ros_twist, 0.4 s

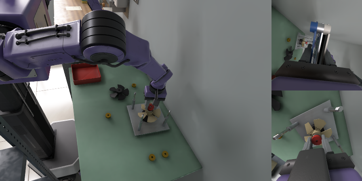R 558 -243 109, 0 1 -100, 97 -22 0, 34. L 529 210 203, 44 -90 -1, 1 0 100, 36. Base. Camera 287 -655 696, 27 64 -71, 96 -27 13

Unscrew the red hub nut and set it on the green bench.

right_twist: {linear: {x: 0.001, y: 0.001, z: 0.000}, angular: {x: 0.00, y: 0.00, z: 2.04}}
right_gripper: {position: 0.000}
left_twist: {linear: {x: 0.000, y: 0.000, z: 0.000}, angular: {x: 0.00, y: 0.00, z: 0.00}}
left_gripper: {position: 0.000}
cmd_vel: {linear: {x: 0.000, y: 0.000}, angular: {z: 0.000}}
